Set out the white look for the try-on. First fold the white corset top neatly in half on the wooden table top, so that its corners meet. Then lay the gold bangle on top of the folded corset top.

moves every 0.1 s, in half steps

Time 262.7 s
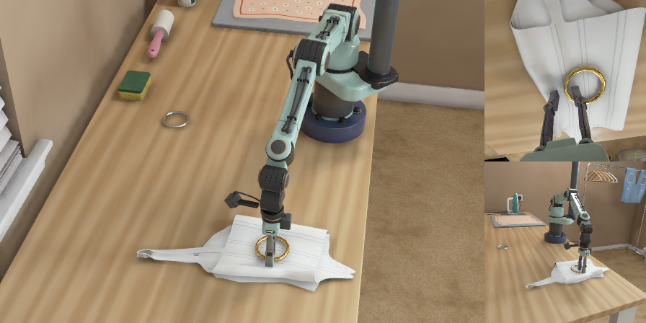C539 R517796541500600500513500599024e537715598

R501450502500500500511
R503416507
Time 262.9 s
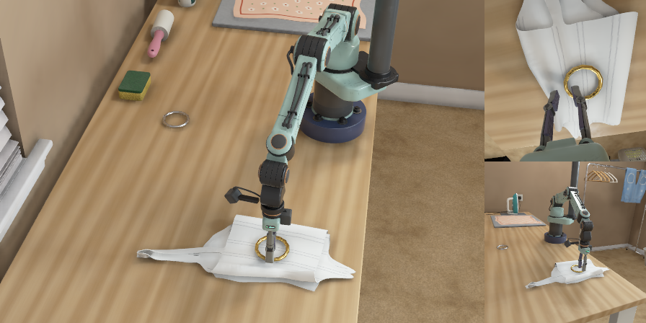C539 R517793541500600500513500599024e537713598

R506394517500500500535
R509380529
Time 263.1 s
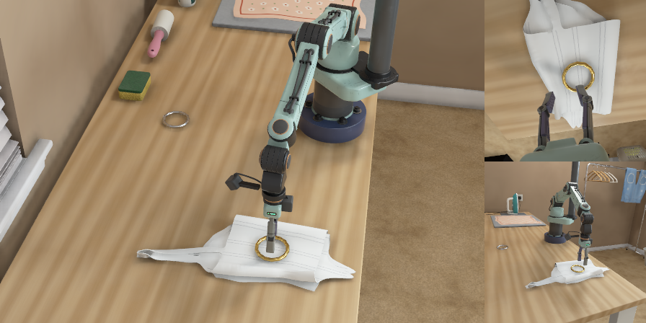C539 R517786542500600500513500599039e537707600

R513378538500500500540
R515386546500500500523
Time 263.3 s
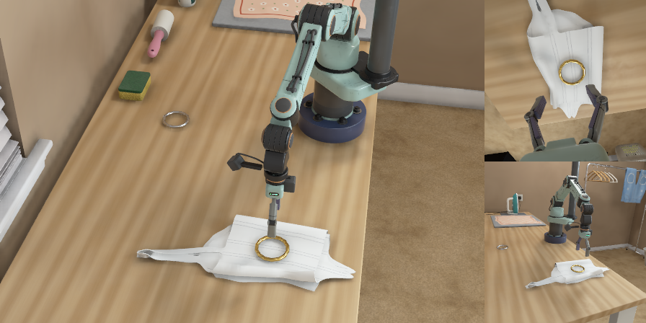C539 R519773546500600500513500599077e539698604

R517398545500500500522
R515418542
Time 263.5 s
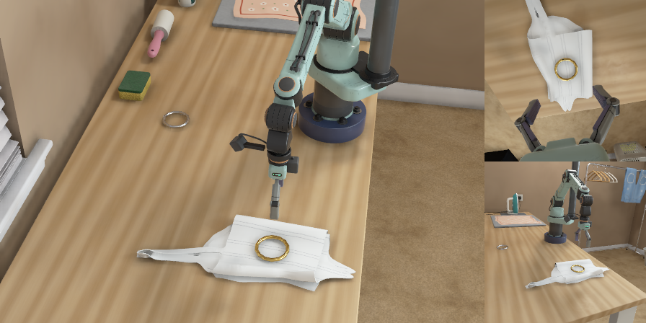C539 R520765549500600499513501599091e540691608

R512438534
R507462521502500499500
